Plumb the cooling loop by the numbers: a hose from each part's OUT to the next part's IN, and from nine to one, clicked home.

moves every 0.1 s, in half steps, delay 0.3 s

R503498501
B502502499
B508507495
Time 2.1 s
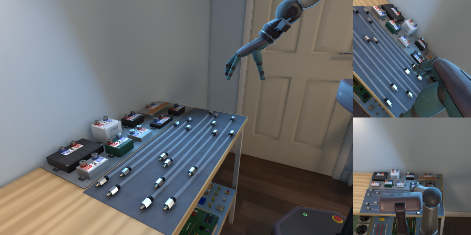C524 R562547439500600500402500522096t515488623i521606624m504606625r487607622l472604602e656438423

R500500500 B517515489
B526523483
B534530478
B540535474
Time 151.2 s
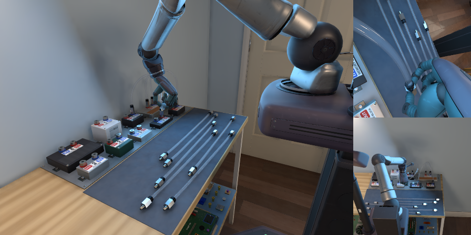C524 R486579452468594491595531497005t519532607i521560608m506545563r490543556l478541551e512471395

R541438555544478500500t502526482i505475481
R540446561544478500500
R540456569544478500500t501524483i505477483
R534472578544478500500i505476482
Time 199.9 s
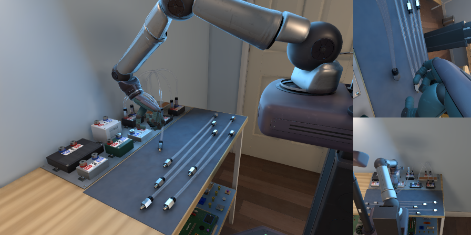C524 R475595426490591460599512502016t517525606i517568607m507544574r490540566l479539559e505487400

R514550500
R508540500
hold
R503510500
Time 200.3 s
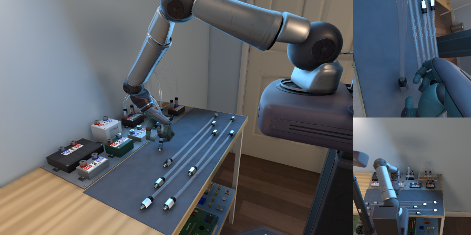C524 R482607425488591459598517510016t517525606i517568607m507544574r490540566l479539559e504489399

hold
R503500500
hold
Rt501504500i501495500
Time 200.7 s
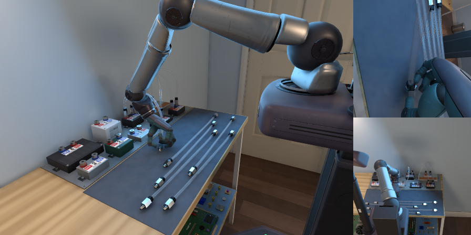C524 R483612425488591459598517510016t517525606i517568607m507544574r490540566l479539559e503493399

R501502501500502500500
R501502501503504500500
R501502501t500503500i500495500
hold
R503500500t500502500i500495500
Rt500503498i501496498m500500499
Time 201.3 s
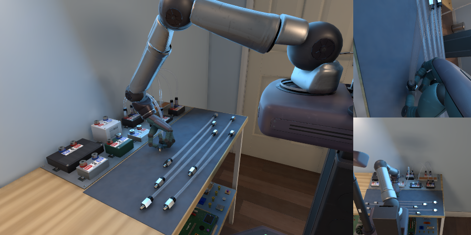C524 R483613425488591460598517509010t518529606i518564607m507544574r490540566l479539559e503493399

Rt501514493i502487492m500500497r500500498l500501498
Rt503523487i505480486r500500497l501500497
Rt503525485i505479485m500500497l501500497
R503498500t503527483i506476484m500500497r500500497l501501497
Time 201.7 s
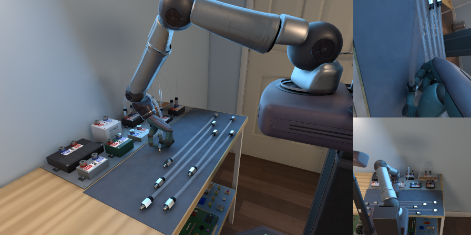C524 R482613425488591461598517509007t517530607i518560608m507544574r490540566l479539559e503493399

R503490500m500500497r500500497l501500498
R504480502t502527482m500500497l500500498
R503464500t502527481i506476483m500500497r500500497l500500498
R501454501
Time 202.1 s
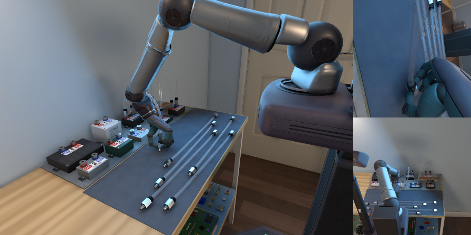C524 R482613425488591461598517509006t519531607i518560607m507544570r490540562l479539556e503493399

R501462501m500500497r500501497l500501498
R503478500
hold
Rt500527480m500501498r499501499l500501499
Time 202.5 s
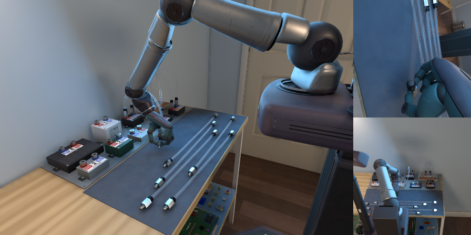C524 R483608425488591461598517508005t520531608i518560608m507544567r490540559l479540553e504489398

hold
R501498501
Rr500501499l500501499
R490486501506496500500
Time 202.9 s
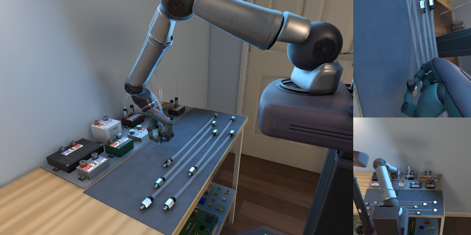C524 R483606425488591461598517508005t521531608i518559608m507544564r490541557l478541552e505487398

R473462501514488500500
R449448501524480502500
R431448502532474502500
R419460504535472503500
R415470506535472505500
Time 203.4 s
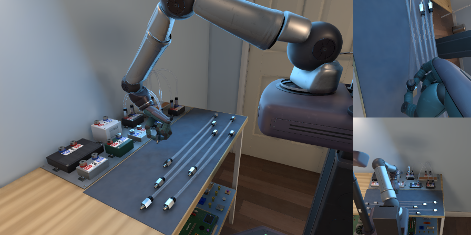C524 R480602425489593465598516513006t521532608i518560608m507545563r490542556l478542551e505487396

R416478507535472508500
R418480509536472510500
R419484510535472511500t499526479r500501500
R420484512536474512500
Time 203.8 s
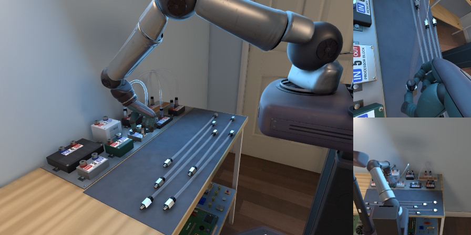C524 R466596426492598482594514532006t521532608i518560608m507545563r490542556l478542551e504487386

R422486516535474514500
R423486517535476517500
R424488522535476520500
R426486523535476520500
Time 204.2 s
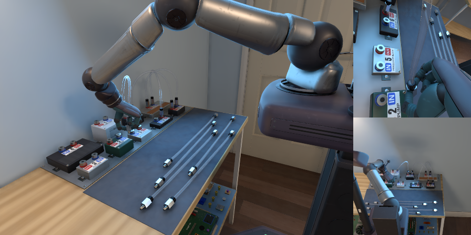C524 R452593429487599501586511549005t521532608i518560608m507545563r490543556l478542551e503492378

R428486529535478522500
R430484536535478522500
R435480545535480525500
R444474555535482525500t498526479
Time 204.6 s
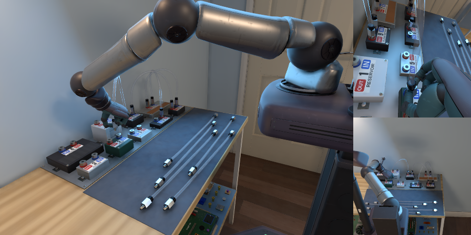C524 R438591433475595519577508563005t521532608i518560608m507545563r490543556l478542551e502499372

R465468565535484525500
R492462576535486525500
R509468577530488524500
R515486568523492519500i506475481
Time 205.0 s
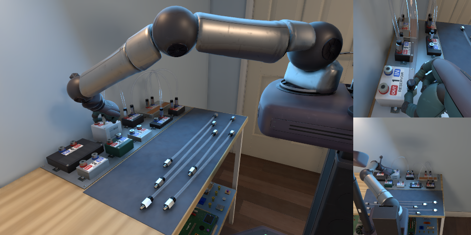C524 R426588441460585533569504572005t521532608i518560608m507545563r490543556l478542551e502505369

R510502548514496512500
R506506530
R504502513503500503500
hold
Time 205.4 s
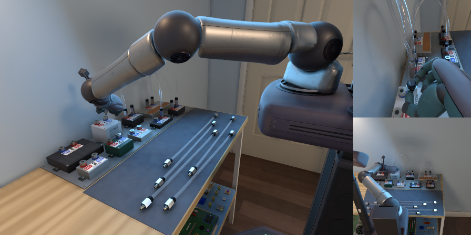C524 R425583454447573543564500577005t520532608i518560609m507545563r490543556l478542551e502507365

hold
R503498500
hold
R497500506500500497500
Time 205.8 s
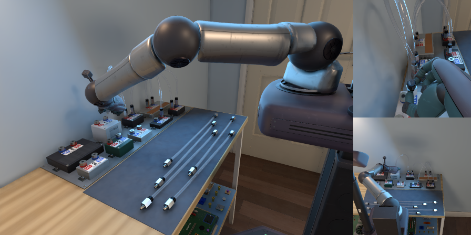C524 R426584456446571545563500577005t520532608i518560609m507545563r490543556l478542551e502510365

R487504515499500493500
R478508523499500490500
R475510526499500487500
R479510522500500489500
R488510514
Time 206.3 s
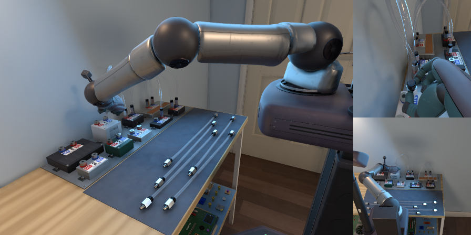C524 R425584457447572545563498577005t520532608i518560609m507545563r490543556l478542551e501510366

R496508507t498526479
hold
hold
hold
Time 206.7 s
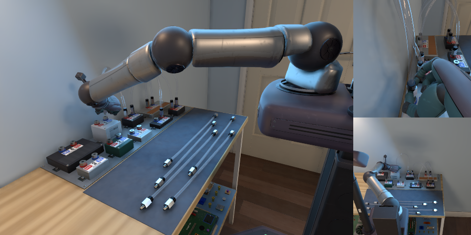C524 R421587461452575545563494577005t520532608i518560609m507545563r490543556l478542551e500515374

Rt504524481i506474479
hold
hold
hold
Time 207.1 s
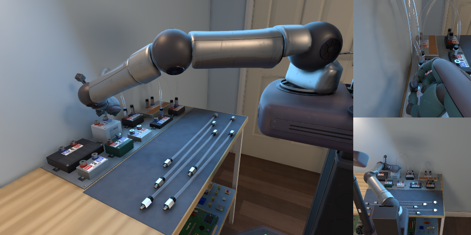C524 R421587461452575545563494577004t513534607i518561610m507545563r490543556l478542551e500516375

hold
hold
hold
hold
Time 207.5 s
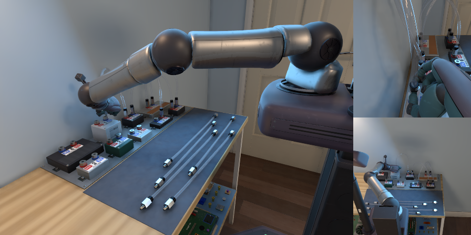C524 R421587461452575545563494577004t512534607i518561610m507545563r490543556l478542551e500516375

R501496501492500494500t507523482i506473478
R500496500483498488500
R500494500479498484500
R501496499478498482500
R503496500478500482500
R501496501478500482500
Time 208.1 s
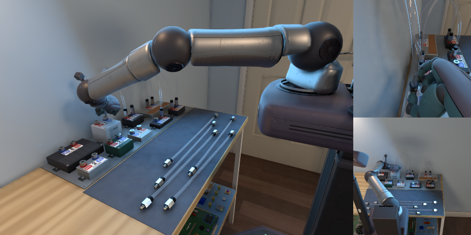C524 R421587461455580541563496578004t514534607i518561610m507545563r490543556l478542551e499514377

R501496501485500487500
hold
hold
hold
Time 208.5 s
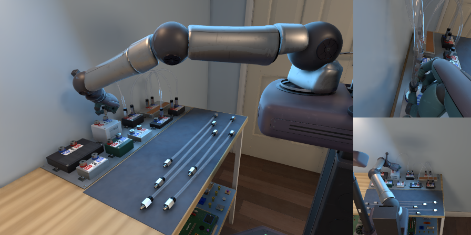C524 R421587461464588530562499578004t514534607i518561610m507545563r490543556l478542551e499512385

hold
R504502502
R503506503
R503512503t507524482
R503514503
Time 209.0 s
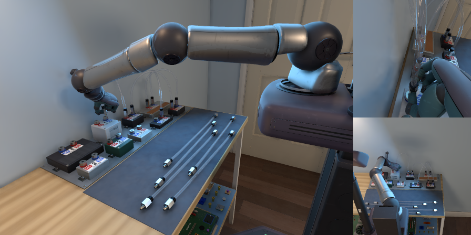C524 R421587460466590528562499578004t514534607i518561610m507545563r490543556l478542551e499512388

R503510500
hold
Ri506474480
hold
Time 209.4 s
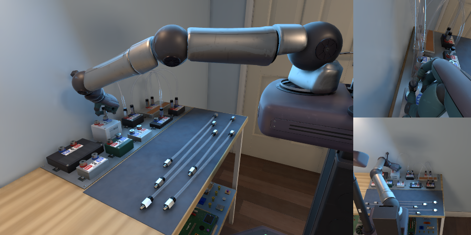C524 R421589461466589529562499578005t516533607i518561609m507545563r490543556l478542551e499514388

hold
hold
R503498500
R503492500
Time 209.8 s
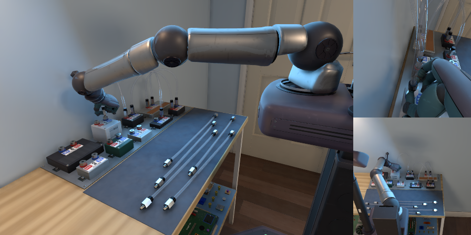C524 R420589461466589529562499578005t519533607i518561609m507545563r490543556l478542551e499514388

R503490500
hold
hold
hold
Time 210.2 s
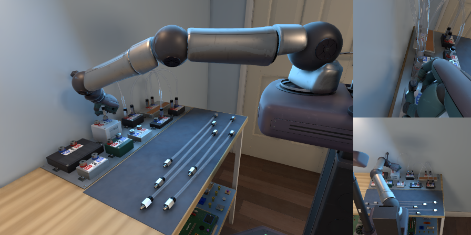C524 R420589461466590528562499578005t519533607i518561609m507545563r490543556l478542551e499514388

hold
R504496502508500506500
R504496502515500510500
R504496499522498515500
R503494500524498516500
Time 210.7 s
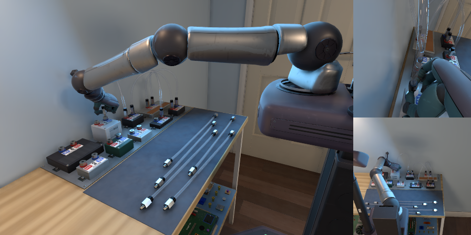C524 R420588461465589528562499578005t519533607i518561609m507545563r490543556l478542551e499513388

hold
R504496502508500506500
hold
hold
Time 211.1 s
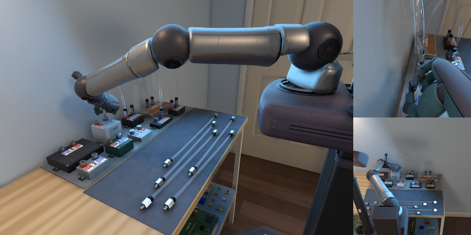C524 R420587461458582539562495578005t519533607i518561609m507545563r490543556l478542551e499513381

hold
R501502499
R501506499
R501512501
R501514501
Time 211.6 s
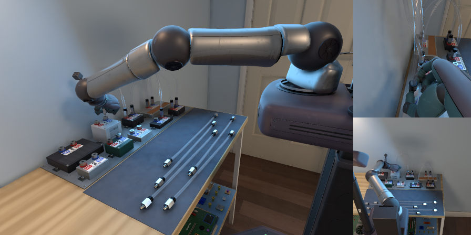C524 R420587461457581540562494578005t519533607i518561609m507545563r490543556l478542551e499514379

hold
R503506500
hold
hold
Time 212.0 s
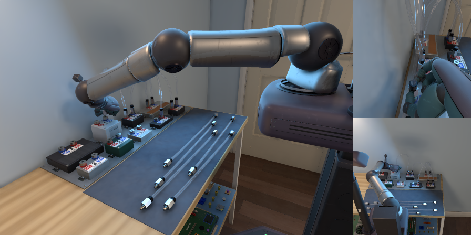C524 R420589461457581540562494578005t519533607i518561609m507545563r490543556l478542551e499516380

hold
Rt500525482i506474480
R503500500
hold
hold
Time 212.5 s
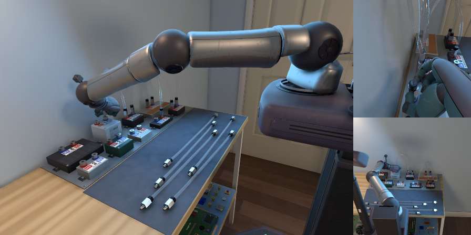C524 R420589461457581540562494578005t519533607i518561609m507545563r490543556l478542551e499516380

hold
hold
hold
R503504500
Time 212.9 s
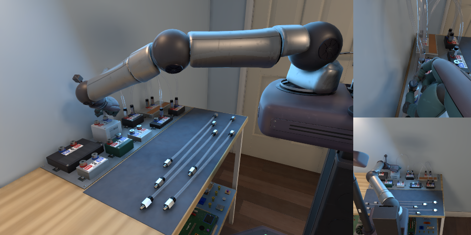C524 R420589461457581540562494578005t519533607i518561609m507545563r490543556l478542551e499516380

R503508500
R503512500
R503514500
hold
hold
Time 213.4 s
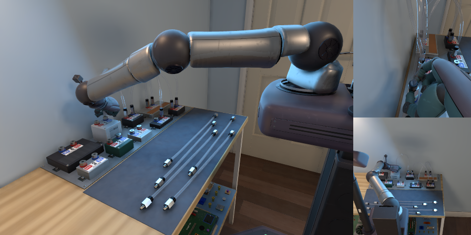C524 R420590461457581540562494578005t519533607i518561609m507545563r490543556l478542551e499516380

hold
hold
R504512502
R506514500
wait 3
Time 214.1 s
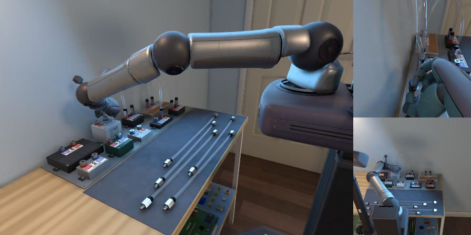C524 R420590461457581541562494578005t519533607i518561609m507545563r490543556l478542551e499517380

hold
R506508500t500514493i503485492
R506502500t500500501i500499500
R506498503t500498500i498502500
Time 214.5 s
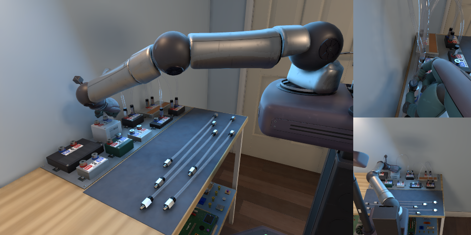C524 R420590461457581541562494578005t519533607i518561608m507545563r490543556l478542551e499517380

R504494504500502500500t500496500i493505500
R503482503497506503500t500494500i496507499m500499503r500499502l500499501
R503466503496510504500t499494500m500500506r500500504l501497503
R503452503493514507500t499497499m500500506r500499504l501498506
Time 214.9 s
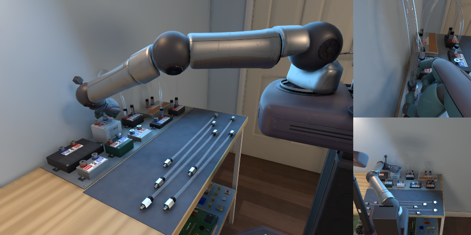C524 R420591461457581540562494578007t518531607i521561609m507545563r490543556l478542551e499517380

R503452503493514507500t499500499i499500500m499500506r500497504l500499503
R501464504m499499505r500498504l500500502
Rt500501500m500499504r500499505l500500502
Rt500501500
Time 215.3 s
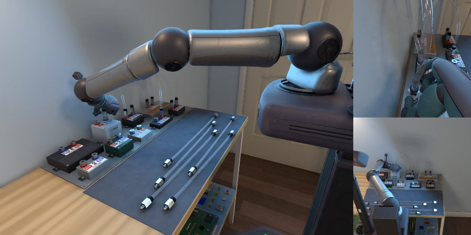C524 R420587461458581541566497575016t518525607i517568608m507544568r490542560l479540554e499514381

R503498500r500500502
Rm500500501r500500501l500500502
Rt500505500i501495500l501499502
R506496497
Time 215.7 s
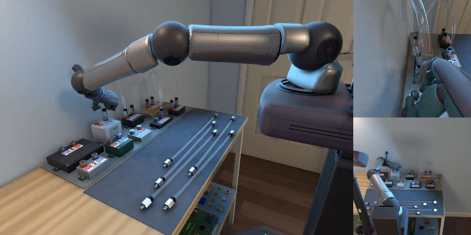C524 R420582462458581541569500572014t518526606i517567608m506543573r490540565l478540557e499512382

R509494495i501495500
R509494495t500502500i500495500
R507496496i500495500
Rt500502500i500495500
Rt500503500i501495500
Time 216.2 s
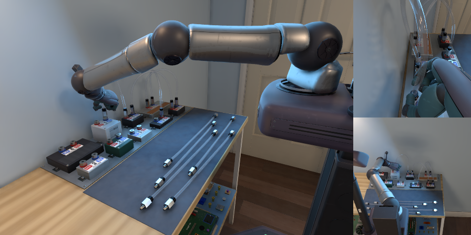C524 R420582461458581541569500573007t518531606i518562608m506543574r490540566l479539559e499511382

R500500503t500504500i501495500
R498504504t500504500i501494499
R497510506t500504498i501494497
R498516504t501515492i503485490m500500498r500500498l500501498
